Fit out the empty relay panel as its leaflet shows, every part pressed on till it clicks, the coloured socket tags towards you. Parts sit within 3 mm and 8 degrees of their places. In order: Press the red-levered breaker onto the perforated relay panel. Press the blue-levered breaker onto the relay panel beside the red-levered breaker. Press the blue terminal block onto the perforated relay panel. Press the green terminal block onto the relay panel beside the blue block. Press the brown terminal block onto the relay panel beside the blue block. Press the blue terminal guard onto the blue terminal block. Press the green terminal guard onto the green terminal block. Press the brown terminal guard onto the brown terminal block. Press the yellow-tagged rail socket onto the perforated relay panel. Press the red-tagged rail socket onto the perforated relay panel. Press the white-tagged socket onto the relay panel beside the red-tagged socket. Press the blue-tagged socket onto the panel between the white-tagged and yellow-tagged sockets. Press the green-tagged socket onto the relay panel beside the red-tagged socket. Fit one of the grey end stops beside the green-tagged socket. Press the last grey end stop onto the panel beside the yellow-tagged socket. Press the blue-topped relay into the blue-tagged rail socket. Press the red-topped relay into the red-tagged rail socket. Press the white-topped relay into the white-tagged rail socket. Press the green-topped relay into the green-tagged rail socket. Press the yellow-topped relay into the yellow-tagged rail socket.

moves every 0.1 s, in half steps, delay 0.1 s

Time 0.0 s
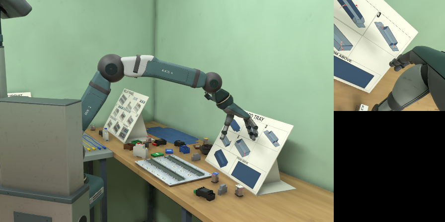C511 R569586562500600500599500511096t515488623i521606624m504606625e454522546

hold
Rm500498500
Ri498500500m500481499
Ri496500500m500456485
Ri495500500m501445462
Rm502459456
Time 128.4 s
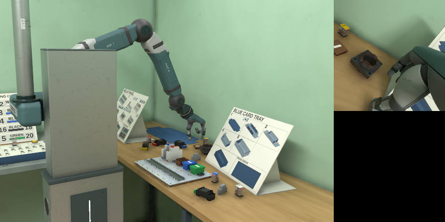C511 R539612661502599514594493535034t515513625i515580626m506544574e474487615

B523500500
hold
hold
hold
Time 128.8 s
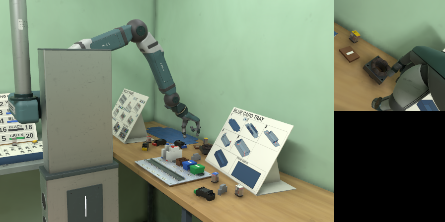C511 R535612668502599514594493535034t515513625i515580626m506544574e469487624

hold
hold
hold
hold
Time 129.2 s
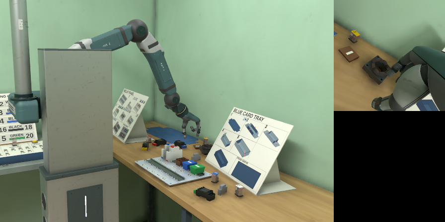C511 R535612667502599514594493535034t515513625i515580626m506544574e469487624

R513510527509508503500
R528522555516516507500
R540532580524520509500
R544534592529524511500
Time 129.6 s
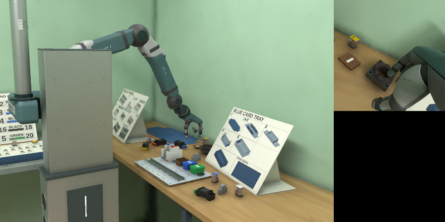C511 R539616675500597522596494527034t515513625i515580626m506544574e470492627

R539532590529522511500
R530530579524520509500
R521524562519516507500
R517516543514510505500
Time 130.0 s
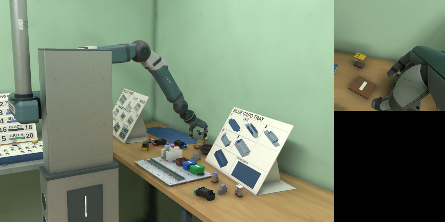C511 R546622695497592540599499511034t515513625i515580626m506544574e471509633

R509506525509506503500
hold
hold
hold
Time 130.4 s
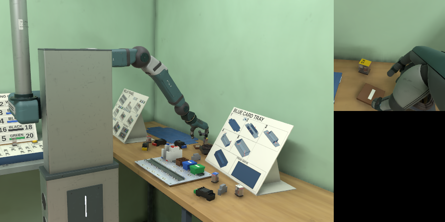C511 R548624699496589545600501507034t515513625i515580626m506544574e471515635

R499522516500498500500
R496542530499496499500
R498550526499496499500
R500548514
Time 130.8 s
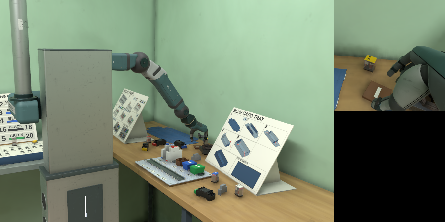C511 R548630703496590544600500509034t515513625i515580626m506544574e470521636

R499542504501500499500
R499530501
R500516500
hold
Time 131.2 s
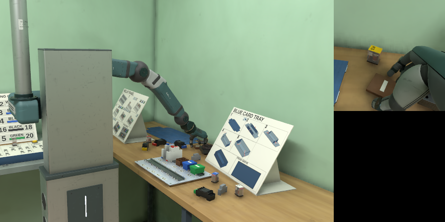C511 R548638704496589545600500510034t515513625i515580626m506544574e469532637

hold
R500502500t499505500i500495500
hold
Ri500495500
Rt499505500i500494500
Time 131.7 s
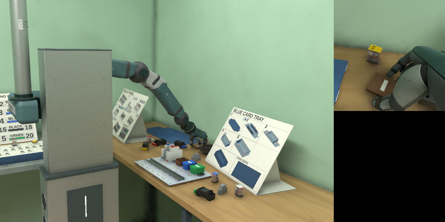C511 R548638704496589545600500510030t516515625i515577626m506544574e469532637

hold
Rt499505500
Rt499505500
Rt499501499i500498499
Rt499503499i500495499m500500499
Rm500500497
